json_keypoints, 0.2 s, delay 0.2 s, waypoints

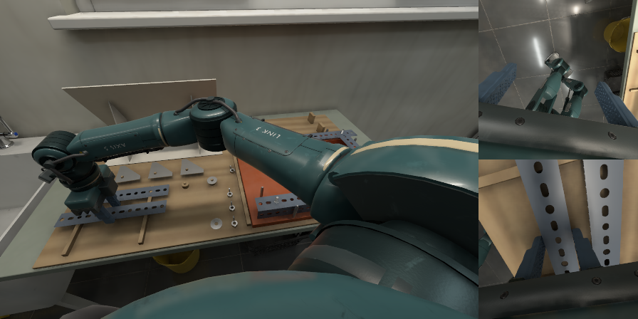R 516 43 38, -1 0 -100, 87 -50 -1, 39. L 279 366 289, 1 0 -100, 62 -78 1, 110. Base. Head -39 43. Camera 94 -52 477, 57 -46 -68, -63 -78 0
{"right": {"points": [517.2, 42.7, 158.4, 490.3, 57.9, 38.7, 541.6, 28.3, 38.0]}, "left": {"points": [277.7, 366.3, 409.0, 319.0, 315.2, 289.4, 238.2, 417.0, 288.6]}, "base": [0.0, 0.0, 0.000], "head": [-0.680, 0.750]}

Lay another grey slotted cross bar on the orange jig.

{"right": {"points": [486.7, -10.4, 198.4, 478.3, -3.5, 78.4, 493.8, -16.1, 78.3]}, "left": {"points": [278.3, 365.5, 408.9, 318.6, 314.1, 289.1, 239.3, 417.1, 288.7]}, "base": [0.2, -0.2, 0.000]}
